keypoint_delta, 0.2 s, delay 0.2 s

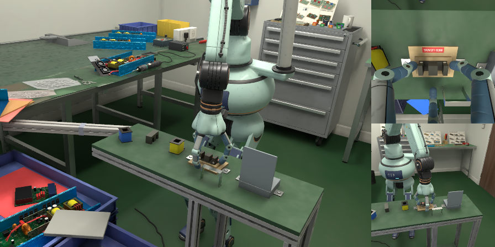R 92 495 901, 0 100 -1, 45 -1 -89, 73, tips 0 -44 147, 40 23 147, -38 22 147. Base. Camera 525, 3 39 92, 100 -6 0

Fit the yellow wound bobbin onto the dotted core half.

R477461524501501492500501506t500506500i500501500m504498500 B500500500
